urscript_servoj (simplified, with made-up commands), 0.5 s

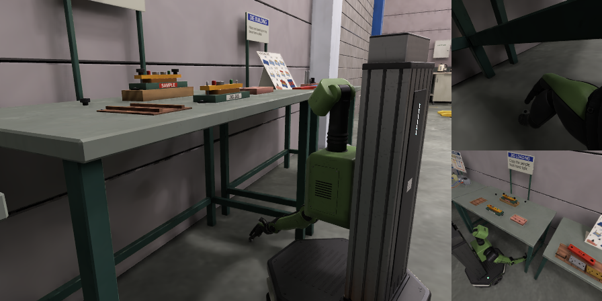R joints 27 12 32 -5 70, 649 -295 33, 56 39 -73, 57 -82 1, 14, tips 15 27 124, 16 69 125, 6 43 74, -10 40 66. Torso joints 73. Base. Camera -367 967 944, 67 -70 -24, -73 -69 -2
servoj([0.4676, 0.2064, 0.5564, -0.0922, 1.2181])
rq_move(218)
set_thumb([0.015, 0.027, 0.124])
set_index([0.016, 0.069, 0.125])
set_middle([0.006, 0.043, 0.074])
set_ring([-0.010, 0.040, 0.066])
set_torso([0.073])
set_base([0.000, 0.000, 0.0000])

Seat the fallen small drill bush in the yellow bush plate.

servoj([0.5602, 0.2001, 0.3327, 0.0323, 1.2007])
rq_move(207)
set_thumb([0.015, 0.024, 0.124])
set_index([0.015, 0.071, 0.126])
set_ring([-0.010, 0.041, 0.066])
set_base([0.000, 0.000, -0.0002])
